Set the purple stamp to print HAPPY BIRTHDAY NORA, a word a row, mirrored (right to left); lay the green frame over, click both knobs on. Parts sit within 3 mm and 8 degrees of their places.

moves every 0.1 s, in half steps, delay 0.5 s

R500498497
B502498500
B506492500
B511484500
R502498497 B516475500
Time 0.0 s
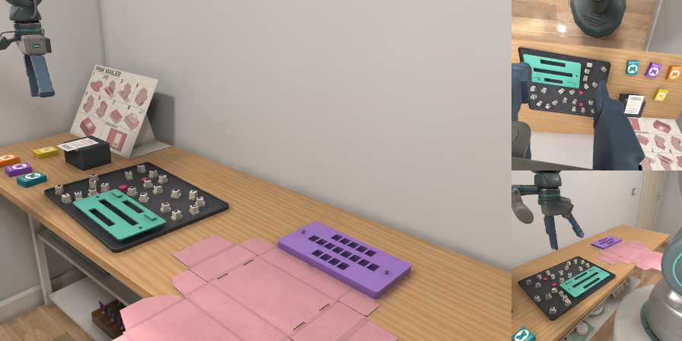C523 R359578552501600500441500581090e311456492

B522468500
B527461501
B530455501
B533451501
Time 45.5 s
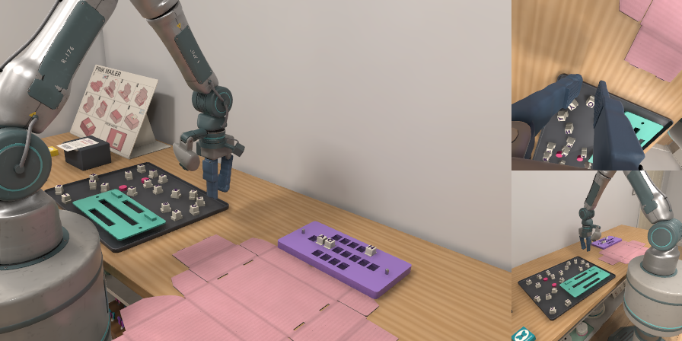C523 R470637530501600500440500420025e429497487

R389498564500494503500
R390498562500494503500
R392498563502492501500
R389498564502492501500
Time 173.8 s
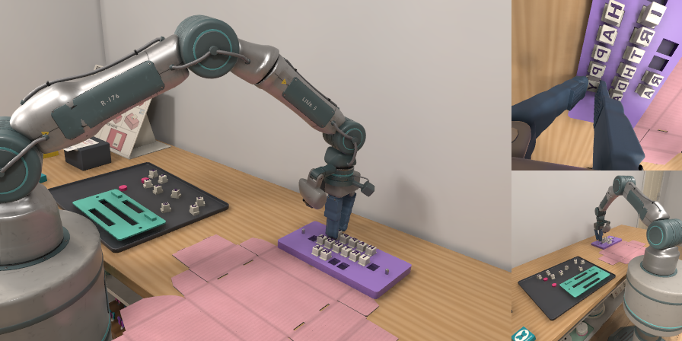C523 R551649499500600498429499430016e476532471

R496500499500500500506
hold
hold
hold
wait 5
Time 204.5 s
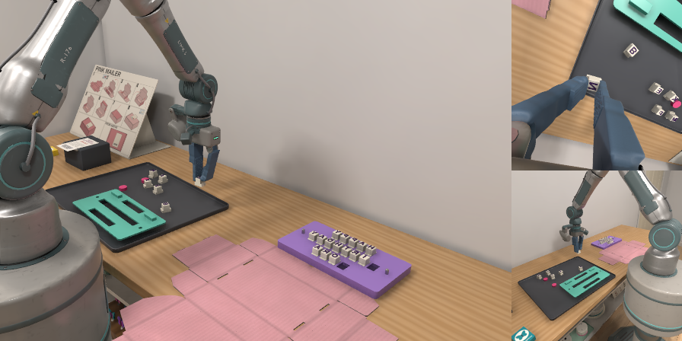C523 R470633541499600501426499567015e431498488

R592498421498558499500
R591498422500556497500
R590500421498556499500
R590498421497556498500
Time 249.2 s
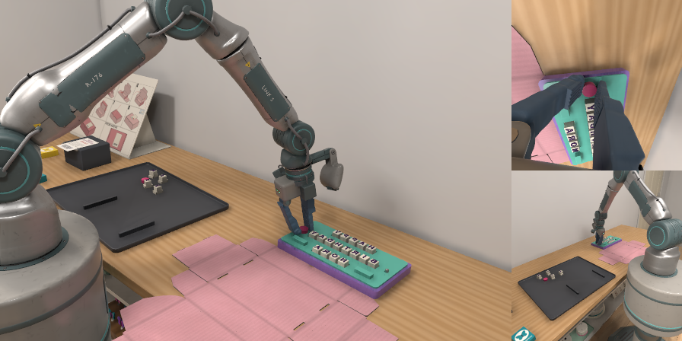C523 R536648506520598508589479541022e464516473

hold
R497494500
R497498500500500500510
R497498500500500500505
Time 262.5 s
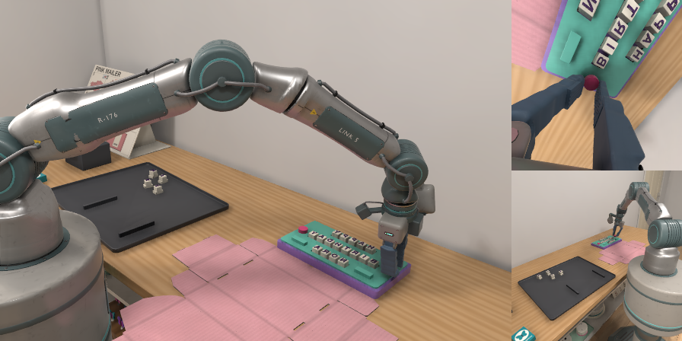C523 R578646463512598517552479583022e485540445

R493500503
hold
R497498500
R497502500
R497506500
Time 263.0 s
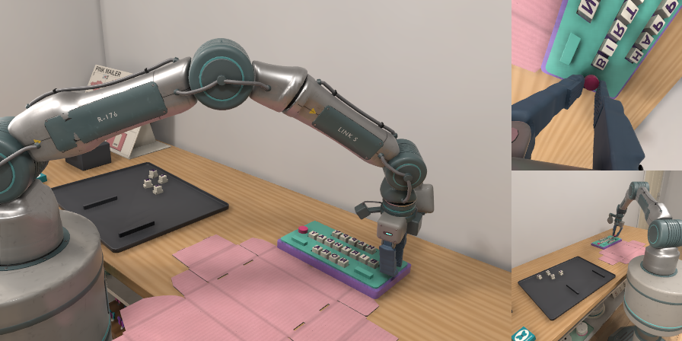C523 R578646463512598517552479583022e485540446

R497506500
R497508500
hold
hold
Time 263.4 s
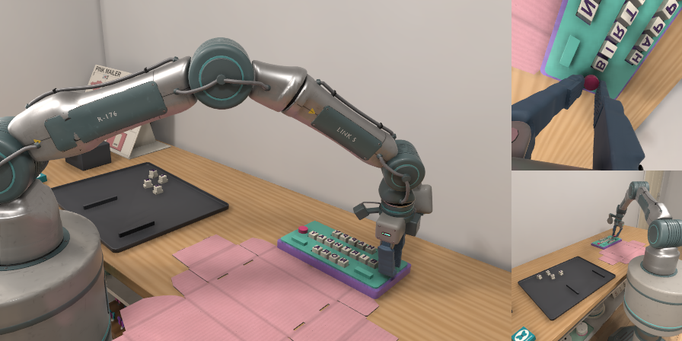C523 R577647463512598517552479583022e485540446

R497500500
R497492500
R497490500
R496490499
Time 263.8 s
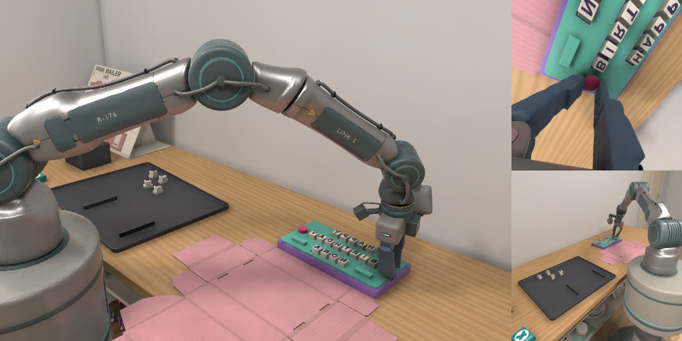C523 R577647463512598517552480583022e485540446

hold
R497494500
hold
hold
hold
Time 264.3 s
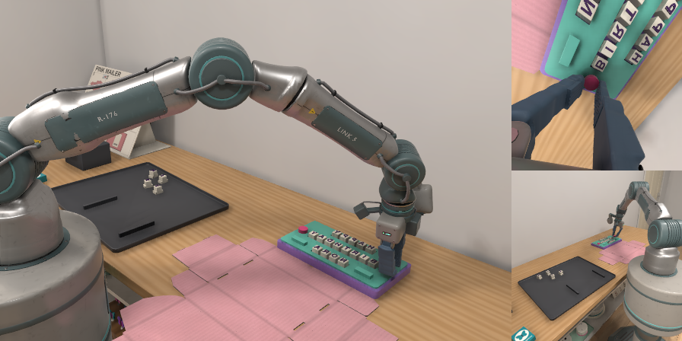C523 R577646463512598517552479583022e485539446

R498500499
R501502498
R501500498
hold
R497498500
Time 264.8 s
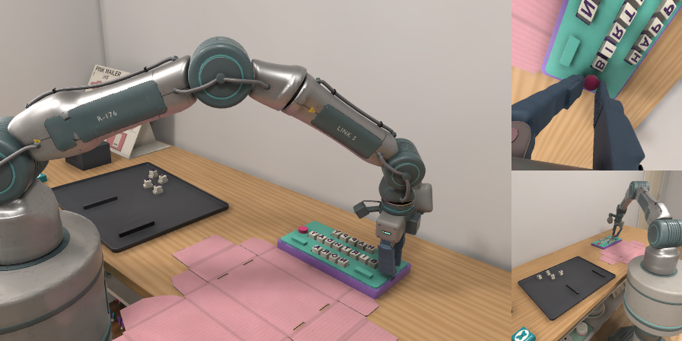C523 R577646463512598517552479583022e484539446

R497502500
R497506500
R497506500
hold
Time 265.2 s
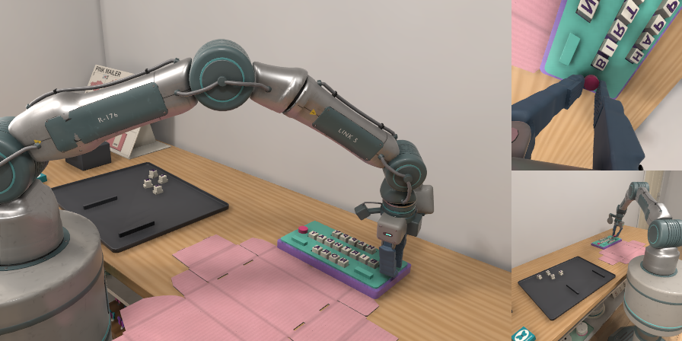C523 R578646463512598517552479583022e485540446

R497500500
hold
hold
R497506500
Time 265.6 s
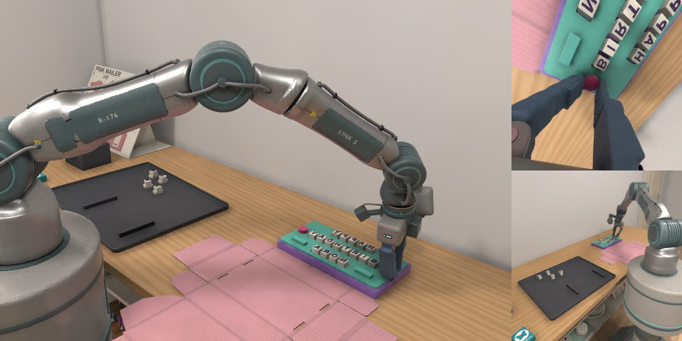C523 R578648463512598517552479583022e485541446

R497514500
R497522500
R497532500
R497538500
R496540502
R496542502
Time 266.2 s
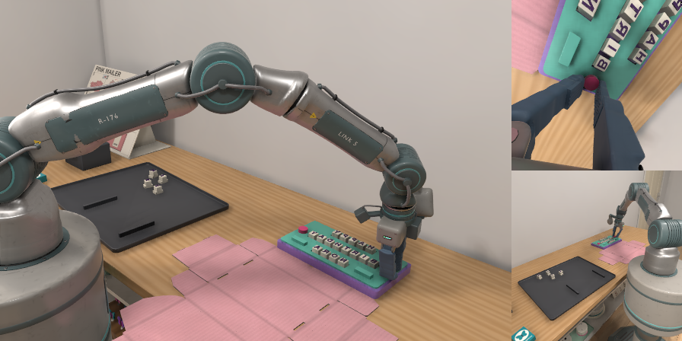C523 R578648463512598517552479583022e486542446

R496540502
R496528502
R496514502
R496502502
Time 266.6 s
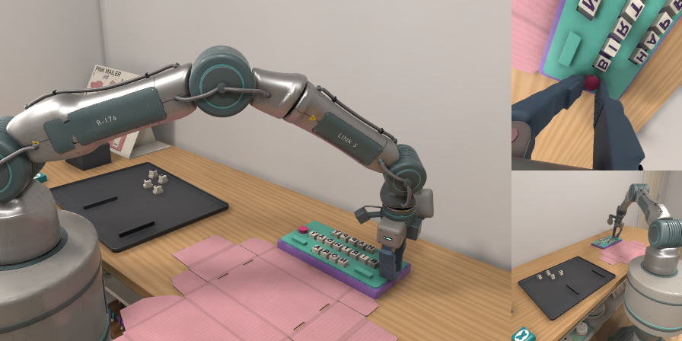C523 R578648463512598517553480583022e486543446

R496494502
R496490502
R496488502
hold
hold
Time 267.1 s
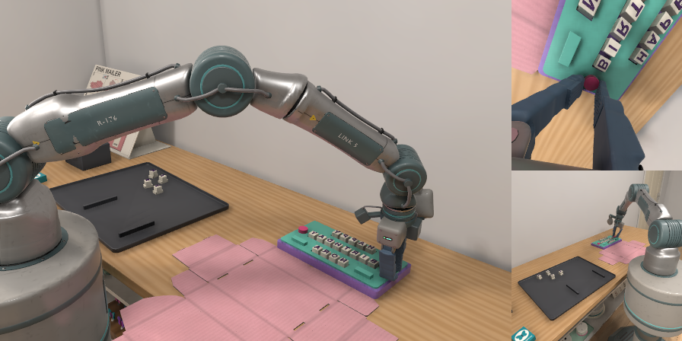C523 R578649463511598517552480583022e486542446

hold
hold
R497496500
R497498500500500500510
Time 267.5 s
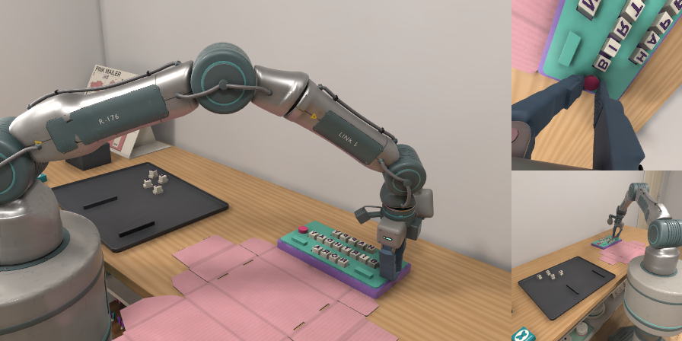C523 R578648463512598517552479583022e485541446

R497496500500500500505
hold
R496500499
hold
hold
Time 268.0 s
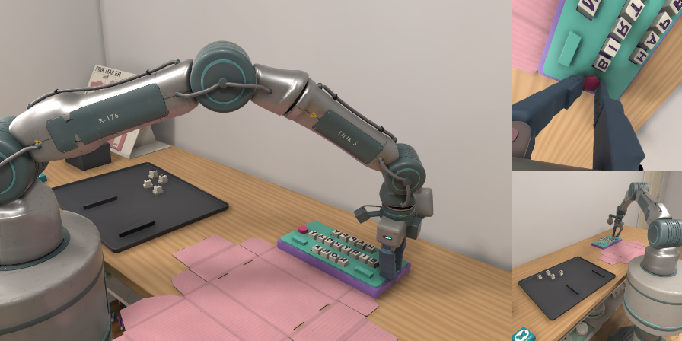C523 R578648463512598517552479583022e485541446

hold
hold
hold
R497500498
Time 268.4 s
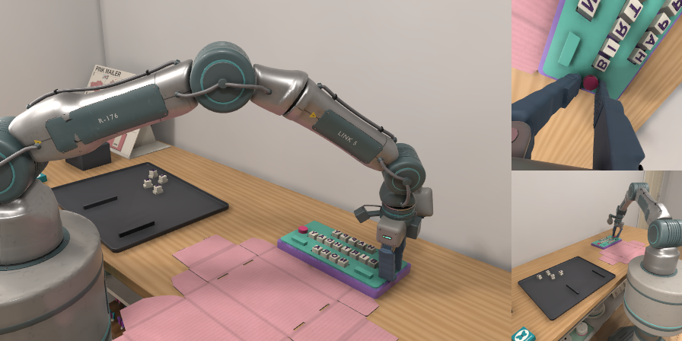C523 R578648463512598517552479583027e485541446

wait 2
R497496500
R497492500
R497480500
R497466500
R497442500496500502500
R496424499492500504500
R493412500490500508500
R489412502488500511533
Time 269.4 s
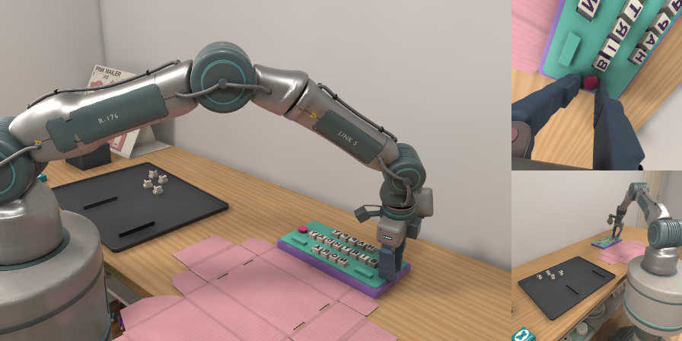C523 R578647463512598517552479583027e485540446

R484414506485500511500
R478420511486500510500
R464444516490500508500
R455472522491500506500
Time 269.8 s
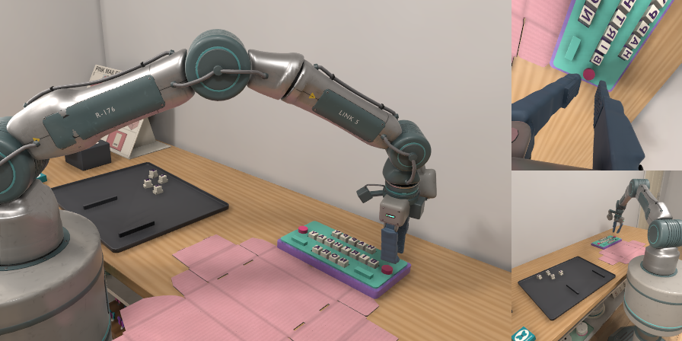C523 R577632463509599512553485583027e482535447

R463490521
R476496513498500503500
R487498505
hold
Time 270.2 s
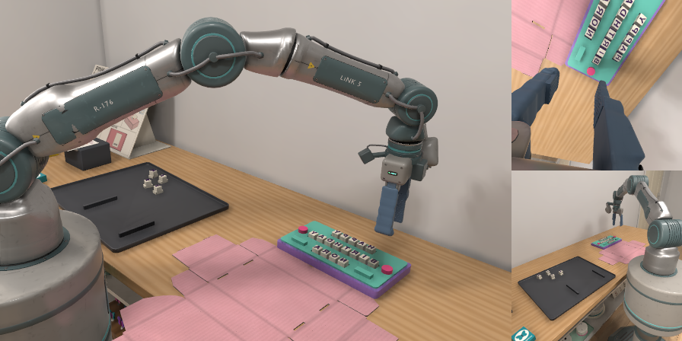C523 R573617465502600503554496584060e479529451

hold
R497498500
hold
hold
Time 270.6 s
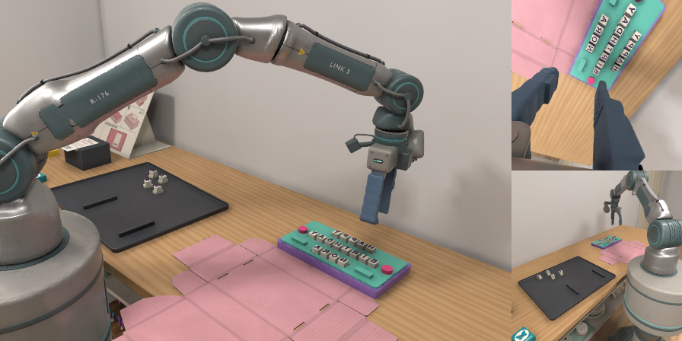C523 R568616468500600500554500584060e477526453

hold
hold
hold
hold
hold
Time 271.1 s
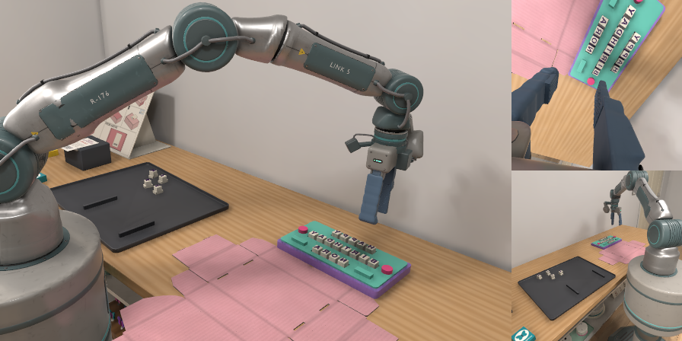C523 R568616468500600500554500584060e477526453

hold
hold
hold
hold
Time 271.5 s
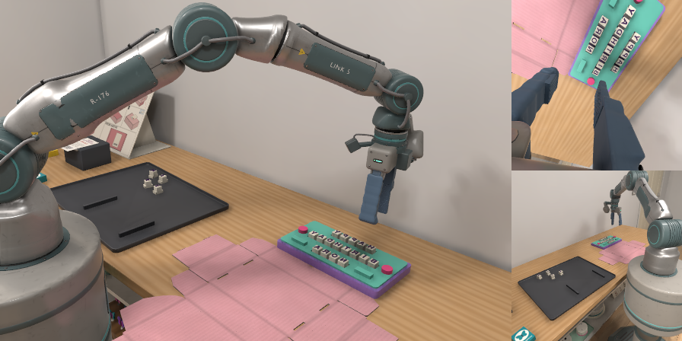C523 R568616468500600500554500584060e477526453

hold
hold
hold
hold
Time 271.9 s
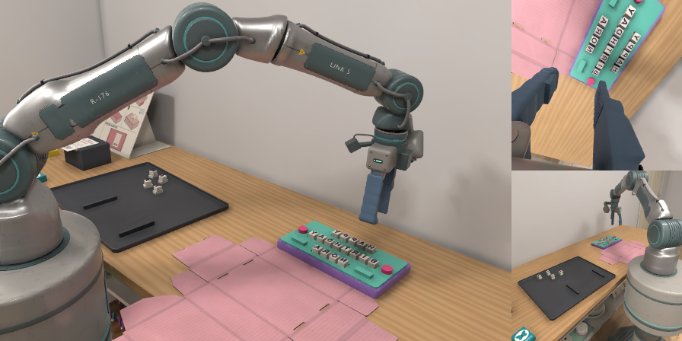C523 R568616468500600500554500584060e477526453

done
